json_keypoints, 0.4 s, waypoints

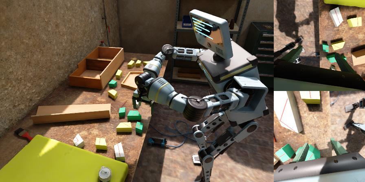R 577 -96 85, 0 0 -100, -98 18 -1, 73. L 602 202 286, 1 1 -100, 86 -50 0, 110. Base. Camera 628 1057 1007, 1 -83 -56, -100 1 -3
{"right": {"points": [576.3, -96.1, 204.6, 622.6, -104.7, 84.8, 531.1, -88.1, 84.4]}, "left": {"points": [600.8, 200.7, 406.2, 657.8, 169.3, 286.3, 545.4, 234.5, 286.2]}, "base": [0.0, 0.0, 0.000]}

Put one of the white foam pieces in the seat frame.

{"right": {"points": [578.5, -93.9, 203.4, 624.4, -102.7, 83.5, 532.9, -86.2, 83.3]}, "left": {"points": [604.0, 203.4, 404.1, 660.5, 171.6, 284.0, 548.0, 236.8, 284.2]}, "base": [87.0, 47.1, 0.169]}
